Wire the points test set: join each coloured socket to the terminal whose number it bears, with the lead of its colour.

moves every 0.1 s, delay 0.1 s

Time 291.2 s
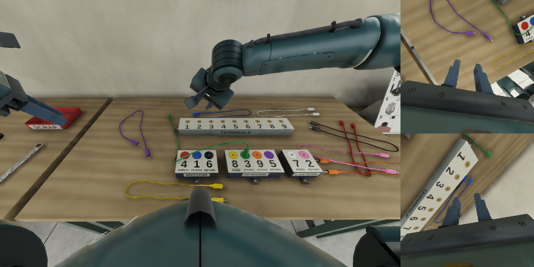C546 R498569352481579558415457530029e581510302 L408555311525592529576500434029e365539235 E500546

R466511516507486488500 L464507474496502503500
R466512516508486488500 L474507481
R466514516508486488500 L486505491
R467515516507486488500 L495502497
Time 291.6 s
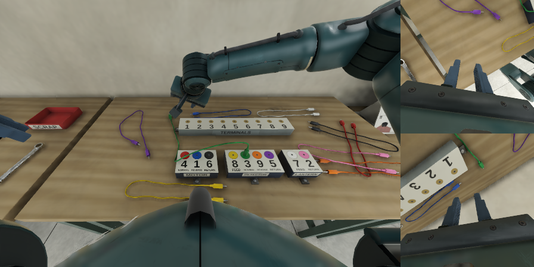C546 R483574359482576563404472507029e564512307 L396557303524594526574500433029e366547229 E500546

R468518515507486488500
R469520514507486488500e463510503
R473524513507486487500 Le500503502
R476527511507487488500
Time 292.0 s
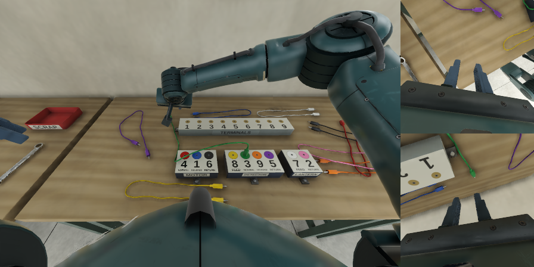C546 R471582365482573566402490485029e549517308 L396557303523594526574500433029e366548229 E500546

R484528507506491491500
R492524504503495495500
R497514502501498498500
hold
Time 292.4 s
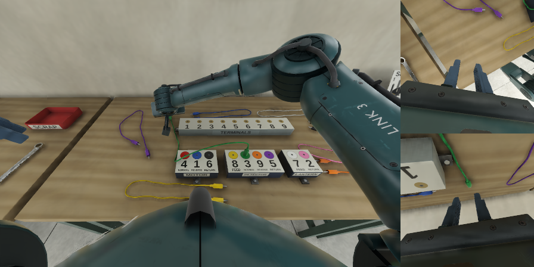C546 R466591367483571568403500475029e542522309 L396557303523594526574500433029e366548229 E500546

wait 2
R501500500
hold
R501500500
R501500500
R501500500
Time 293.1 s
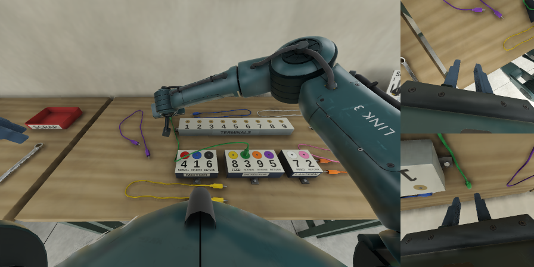C546 R466592367483571568403500475029e542523309 L396557303523594526574500433029e366548229 E500546

hold
hold
R496509513500498500500
R491518525501496500500
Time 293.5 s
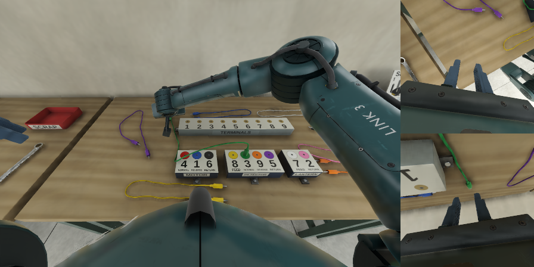C546 R466592367482571568403500475029e542523309 L396557303523594526574500433029e366548229 E500546

R489524531501496500500
R489522529500496501500
R493519520500497501500
R496516510e494521499 Le500500499
